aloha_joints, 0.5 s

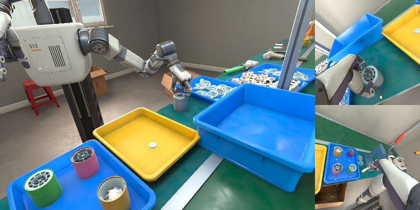R joints 107 7 -77 93 -109 101 -98, 515 78 310, 0 0 -100, 100 0 0, 96, tips 15 -12 123, 21 106 124, 4 106 125, -13 107 122, -28 104 102. L joints -37 38 64 126 52 -84 21, 292 572 71, 5 -6 -100, -81 -59 0, 33, tips 15 -14 112, 15 -79 113, 6 -45 63, -11 -43 56, -22 -42 51. Torso joints 569. Base. Camera 983 382 398, -88 10 -46, 15 99 -8
[-0.654, 0.669, 1.113, 2.194, 0.914, -1.469, 0.374, 0.34, 0.015, -0.014, 0.112, 0.015, -0.079, 0.113, 0.006, -0.045, 0.063, -0.011, -0.043, 0.056, -0.022, -0.042, 0.051, 1.876, 0.123, -1.349, 1.626, -1.904, 1.757, -1.708, 1.00, 0.015, -0.012, 0.123, 0.021, 0.106, 0.124, 0.004, 0.106, 0.125, -0.013, 0.107, 0.122, -0.028, 0.104, 0.102, 0.569, 0.000, 0.000, 0.000]

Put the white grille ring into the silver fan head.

[-0.663, 0.676, 1.102, 2.203, 0.885, -1.470, 0.378, 0.18, 0.015, -0.021, 0.110, 0.016, -0.073, 0.111, 0.006, -0.044, 0.063, -0.011, -0.044, 0.055, -0.021, -0.042, 0.051, 1.876, 0.123, -1.350, 1.626, -1.904, 1.756, -1.708, 1.00, 0.015, -0.012, 0.123, 0.021, 0.106, 0.124, 0.004, 0.106, 0.125, -0.013, 0.107, 0.122, -0.028, 0.104, 0.102, 0.569, 0.000, 0.000, 0.000]
